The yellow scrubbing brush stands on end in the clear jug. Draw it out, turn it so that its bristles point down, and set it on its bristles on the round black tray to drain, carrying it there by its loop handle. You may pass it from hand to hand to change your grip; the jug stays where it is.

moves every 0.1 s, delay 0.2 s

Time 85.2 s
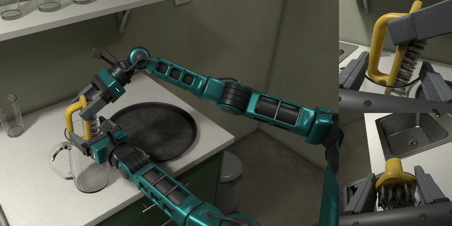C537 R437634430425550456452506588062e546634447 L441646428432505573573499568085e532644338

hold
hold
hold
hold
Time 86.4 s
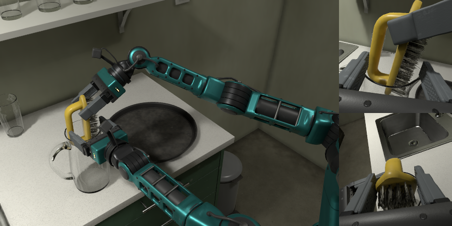C537 R437634430425550456452506588062e546634446 L441646428432505573573499568085e532644338

hold
hold
hold
hold
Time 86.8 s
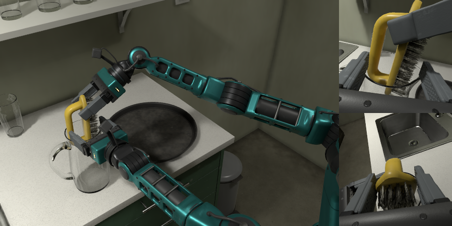C537 R437634430425550456452506588062e546634446 L441646428432505573573499568085e532644338

hold
hold
hold
hold
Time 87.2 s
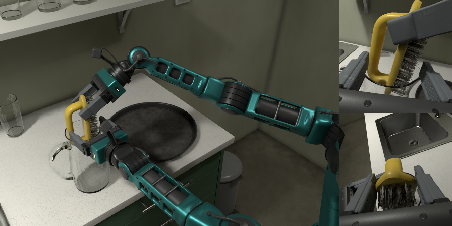C537 R437634430425550456452506588062e546634446 L441646428432505573573499568085e532644338

hold
hold
hold
hold
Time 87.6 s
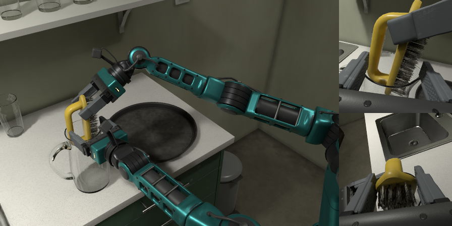C537 R437634430425550456452505588062e546634446 L441646428432505573573499568085e532644338

R501493500
hold
hold
hold
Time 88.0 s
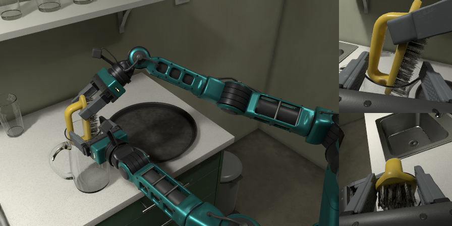C537 R437634430425550456452505588062e546634446 L441646428432505573573500568085e532644338

hold
hold
hold
hold
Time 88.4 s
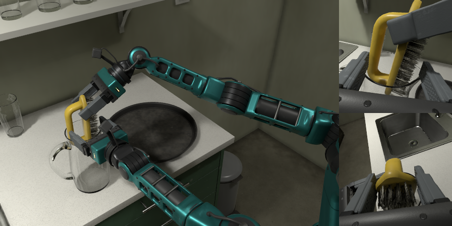C537 R437634430425550456452505588062e546634446 L441646428432505573573500568085e532644338

hold
hold
hold
R501495500 L501522501
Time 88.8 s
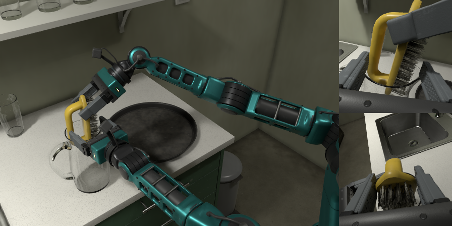C537 R437634430425550456452505588062e546634446 L441646428432505573573500568085e532644338

R501497500 L501523501
R501499500500500501500 L500524501
R500501501 L500525502
R500503501
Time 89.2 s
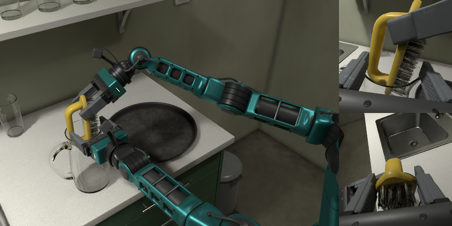C537 R438634430425549456452504588062e546636448 L442646428432505573573500568085e532644338

R500505501500500500500 L499526502
R500507501 L499527501
R499509501501500499500 L499528502
hold
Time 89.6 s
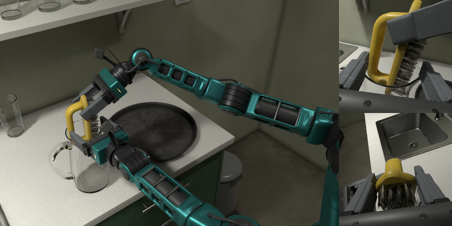C537 R438633430424548457452504588062e546637449 L442646428432504573573500568085e532644338

L498528502
hold
R498509501501501499500
hold
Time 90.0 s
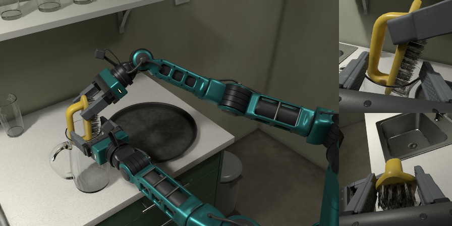C537 R438633430424548457452503588062e546638449 L442646428432504573573500568085e532644338

hold
hold
hold
hold
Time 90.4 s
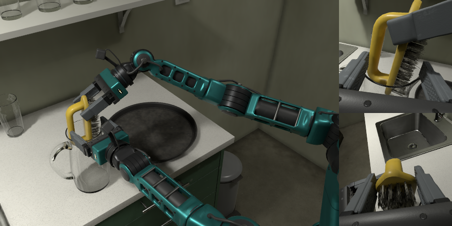C537 R438633430423547457453503588062e547639450 L442646428432504574574500568085e532645337

R497509502502501498500
hold
hold
hold
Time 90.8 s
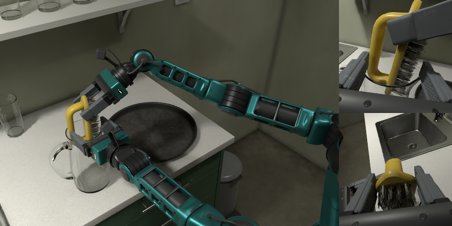C537 R438633430423547457453502588062e547639450 L442646428432504574574500568085e532645337

hold
R498509502502501499500
hold
R497509503
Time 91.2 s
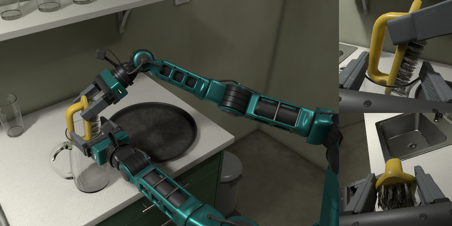C537 R439633430423547457453502588062e547639451 L442646428432504574574500568085e532645337

hold
hold
hold
hold
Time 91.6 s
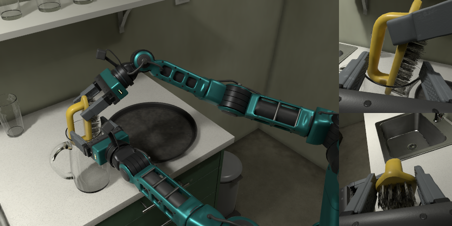C537 R439633430423547458453502588062e547639451 L442646428432504574574500568085e532645337

hold
hold
hold
hold
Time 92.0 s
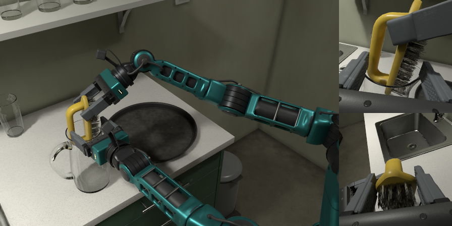C537 R439633430423547458453502588062e547639451 L442646428432504574574500568085e532645337

hold
R497509503501502498500
hold
hold
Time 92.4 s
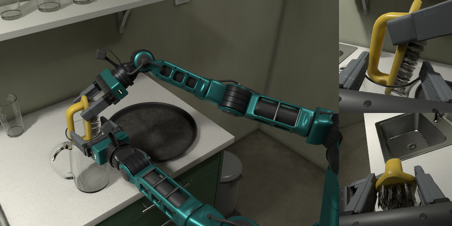C537 R439633430423547458453502588062e547639451 L442646428433504574574500568085e532645337

hold
hold
hold
hold
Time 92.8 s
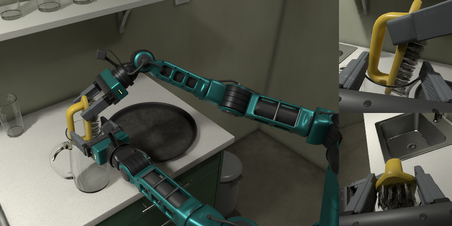C537 R439633430423547458453502588062e547639451 L442646428433504574574500567085e532645337

hold
hold
hold
hold
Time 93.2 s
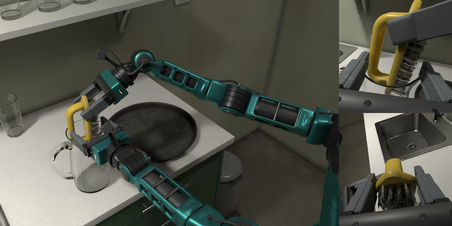C537 R439633430423547458453502588062e547639451 L442646428433504574574500567085e532645337

hold
hold
hold
hold
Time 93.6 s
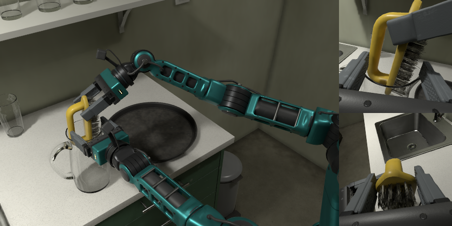C537 R439633430423547458453502588062e547639451 L442646428433504574574500567085e532645337

hold
R497509503502502499500
hold
R497509503
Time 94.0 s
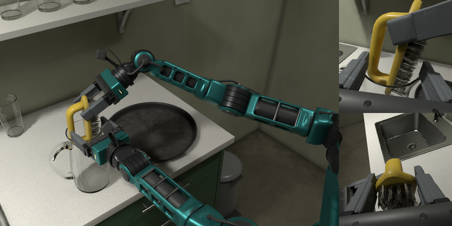C537 R439633429422547458453502588062e547640451 L442646428433504574574500567085e532645337

R497509503
R498509503
hold
R498509503502502498500
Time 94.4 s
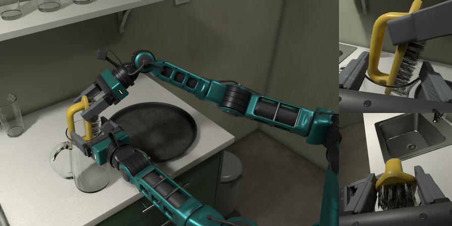C537 R439633430422547458454502589062e547640452 L442646428433504574574500567085e532645337

hold
hold
hold
hold
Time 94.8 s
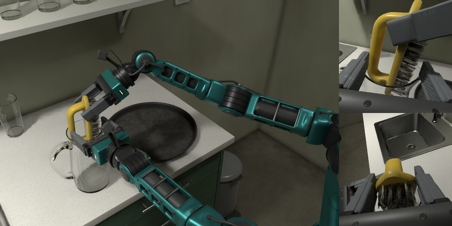C537 R439633429422547459454501589062e547640452 L443646428433504574574500567085e532645337

R497509503502502499500
hold
hold
hold
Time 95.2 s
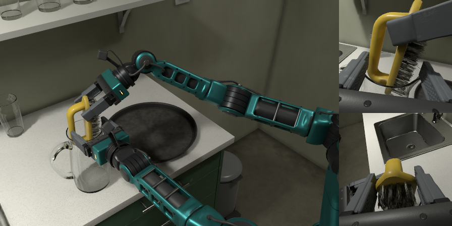C537 R439633429422547459454501589062e547641452 L443646428433504574574500567085e532645336

hold
hold
hold
hold
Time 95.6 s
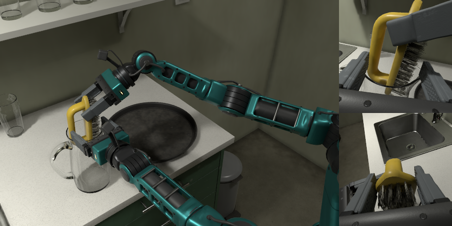C537 R439633429422547459454501589062e547641452 L443646428433504574574500567085e532645336

hold
hold
hold
hold
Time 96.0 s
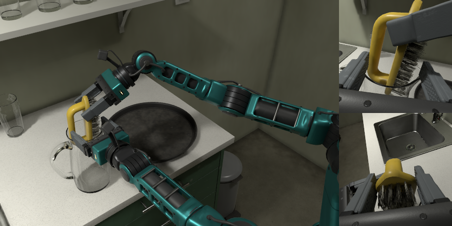C537 R439633429422547459454501589062e547641452 L443646428433504574574500567085e532645337

R497509504502502499500
hold
hold
R496509504502502498500
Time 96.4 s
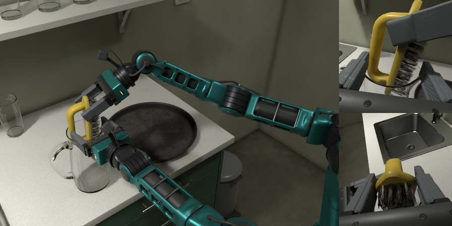C537 R439633429421547459454500589062e548641453 L443646428433504574574500567085e532645337

hold
hold
hold
hold
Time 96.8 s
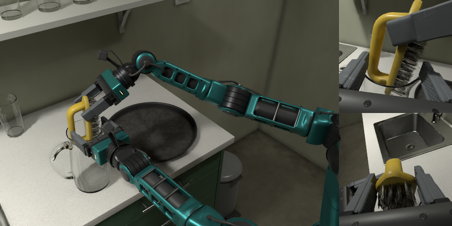C537 R439633429422547459454501589062e547641452 L443646428433504574574500567085e532645337

hold
R497509503502503499500
hold
hold
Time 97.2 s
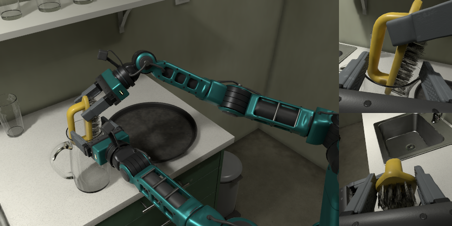C537 R439633429421547460455500589062e548641453 L443646428433504574574500567085e532645337

hold
hold
hold
hold
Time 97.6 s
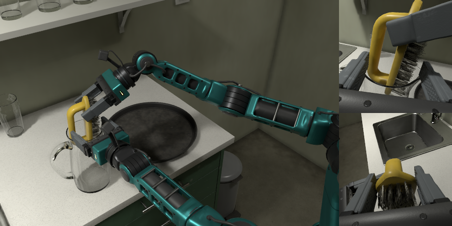C537 R439633429421547460455500589062e548641453 L443646428433504574574500567085e532645336

hold
hold
hold
hold
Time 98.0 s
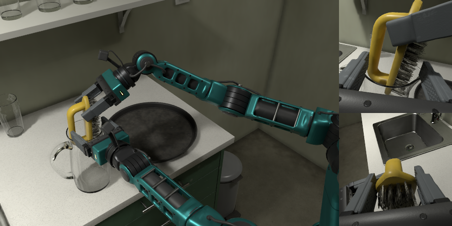C537 R439633429421547460455500589062e548641453 L443646428433504574574500567085e532645336

hold
hold
hold
hold
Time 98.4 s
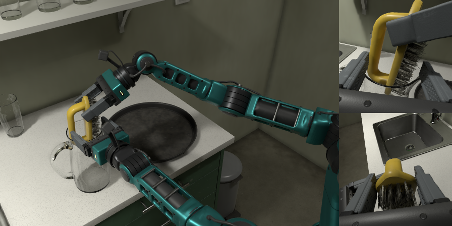C537 R439633429421547460455500589062e548641453 L443646428433504574574500567085e532645336

hold
R496509504
R496510504
R496510504502503498500
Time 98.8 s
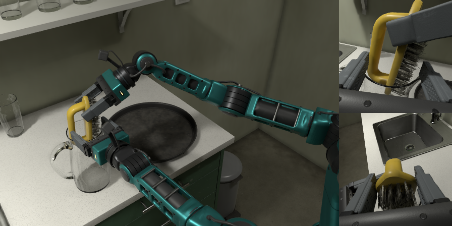C537 R439633429421547460455500589062e548641453 L443646428433504574574500567085e532645336

R496511504
R495511504
R495512504
hold
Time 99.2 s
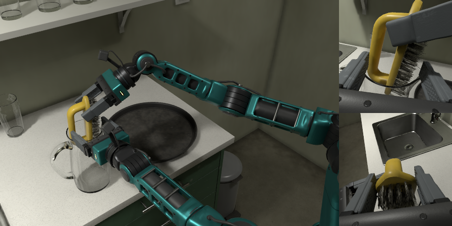C537 R439633429421547461455500589062e548641453 L443646428433504574574500567085e532645336

R494513504
hold
hold
hold
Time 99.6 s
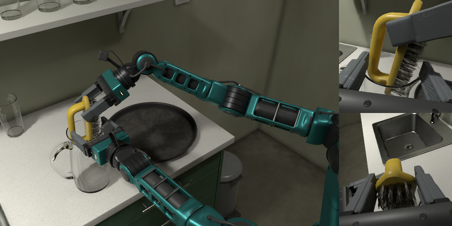C537 R439633429421547461455500590062e548641453 L443646428433503574574500567085e532645337

hold
hold
hold
hold
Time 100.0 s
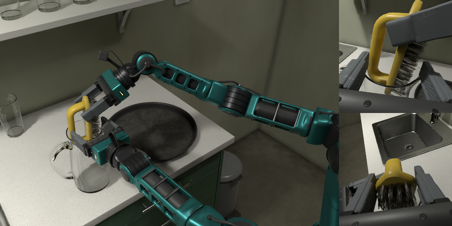C537 R439633430421547461456500590062e548641453 L443646428433503574574500567085e532645337

hold
hold
R495512504501503498500
hold
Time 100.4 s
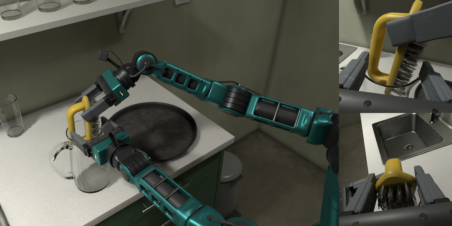C537 R439633430421547461456500590062e548641453 L443646428433503574574500567085e532645337

hold
hold
hold
hold
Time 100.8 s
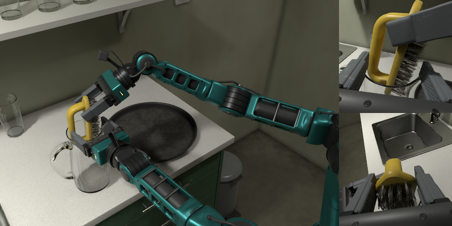C537 R439634430421547461456500590062e548641453 L443646428433503574574500567085e532645337

hold
R495512504
R495512504502503498500
hold
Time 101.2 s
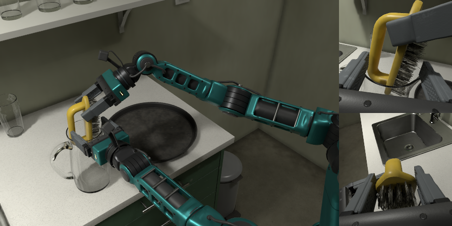C537 R439634430421547461456500590062e548642453 L443646428433503574574500567085e532645337

hold
hold
hold
hold
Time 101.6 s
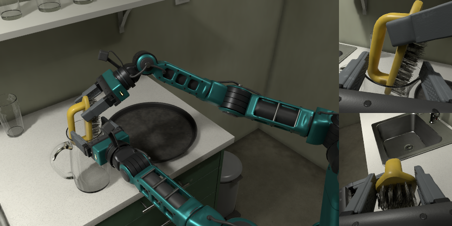C537 R439634430420547461456500590062e548642453 L443646428433503574574500567085e532645337

hold
hold
hold
hold
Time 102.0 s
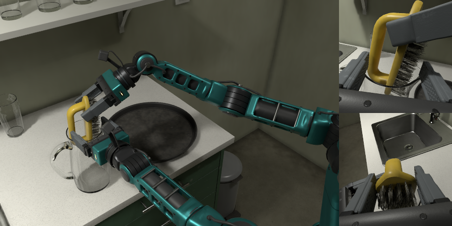C537 R439634430420547461456500590062e548642453 L443646428433503574574500567085e532645337

hold
R495512504502503498500
hold
hold
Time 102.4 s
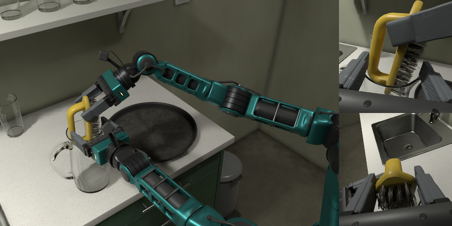C537 R439634430420547461456500590062e548642453 L443646428433503574574500567085e532645337

hold
hold
hold
hold
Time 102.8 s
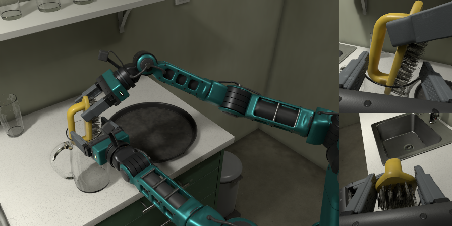C537 R439634430420547462457500590062e548642453 L443646428433503574574500567085e532645336

hold
hold
hold
hold
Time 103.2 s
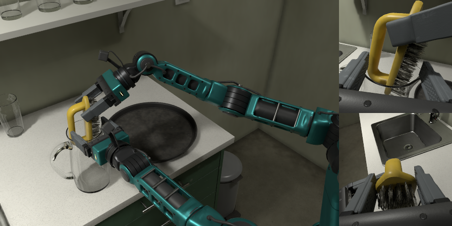C537 R439634430420547462457500590062e548642453 L443646428433503574574500567085e532645337

hold
R495512504502503498500
hold
hold
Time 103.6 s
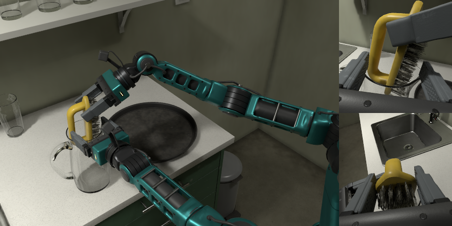C537 R439634430420547462457500590062e548642453 L443646428433503574574500567085e532645337

hold
hold
hold
hold
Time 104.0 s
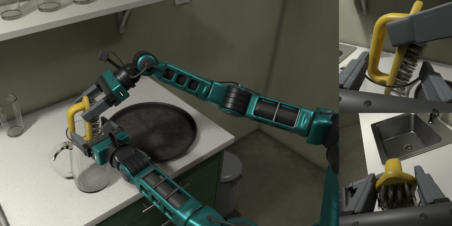C537 R439634430420547462457500590062e548642453 L443646428433503574574500567085e532645336

hold
R495513504
hold
R495513504501503498500
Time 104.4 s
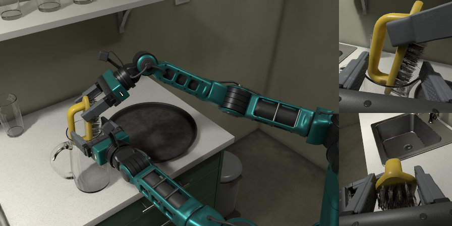C537 R439634430420547462457500590062e548642453 L443646428433503574574500567085e532645336

hold
hold
hold
hold
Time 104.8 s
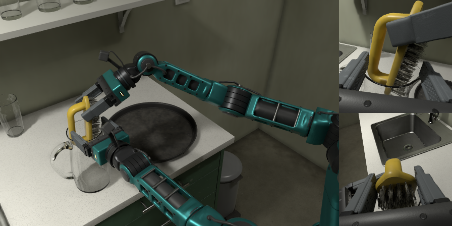C537 R439634430420546462457500590062e548642454 L443646428433503574574500567085e532645337

R495513504502503498500
hold
hold
hold
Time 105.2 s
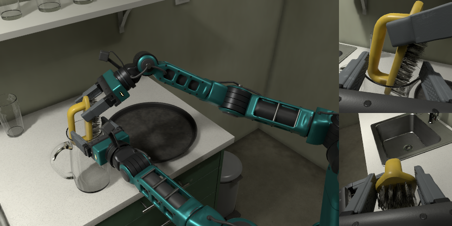C537 R439634430420546462457500590062e548642454 L443646428433503574574500567085e532645336

hold
hold
R494513504502504498500
hold
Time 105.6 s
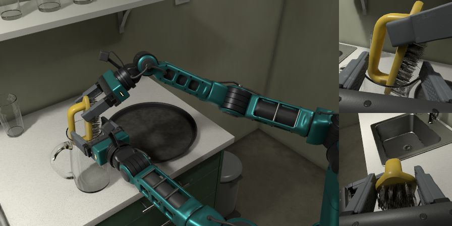C537 R439634430420546462457500590062e548642454 L443646428433504574574500567085e532645336

hold
hold
hold
hold
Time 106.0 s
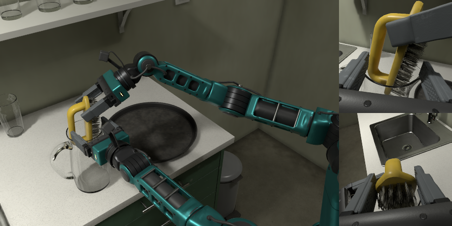C537 R439634430419546463458500591062e548642454 L443646428433503574574500567085e532645336

hold
hold
hold
hold
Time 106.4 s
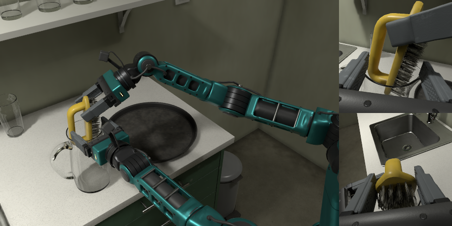C537 R439634430419546463458500591062e548642454 L443646428433503574574500567085e532645336

hold
hold
hold
hold
